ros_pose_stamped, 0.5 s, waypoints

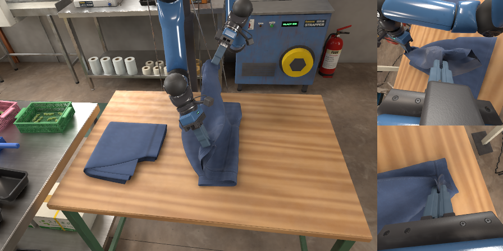R 509 -500 127, 58 -2 -82, 39 -87 30, 4. L 339 -242 266, -2 -72 -69, -58 57 -58, 5. Base. Camera 950 -967 786, -55 50 -67, 72 69 -8
right_pose: {position: {x: 0.5087, y: -0.5004, z: 0.1266}, orientation: {x: 0.922, y: 0.242, z: 0.290, w: 0.089}}
right_gripper: {position: 0.0043}
left_pose: {position: {x: 0.3392, y: -0.2425, z: 0.2660}, orientation: {x: 0.277, y: -0.877, z: 0.371, w: 0.126}}
left_gripper: {position: 0.0046}
base: {forward: 0.0000, left: 0.0000, turn_left: 0.000}

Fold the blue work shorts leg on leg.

right_pose: {position: {x: 0.5569, y: -0.4611, z: 0.1260}, orientation: {x: 0.914, y: 0.266, z: 0.295, w: 0.082}}
right_gripper: {position: 0.0015}
left_pose: {position: {x: 0.3744, y: -0.2122, z: 0.2663}, orientation: {x: 0.264, y: -0.881, z: 0.371, w: 0.131}}
left_gripper: {position: 0.0019}
base: {forward: -0.0229, left: -0.0108, turn_left: -0.048}
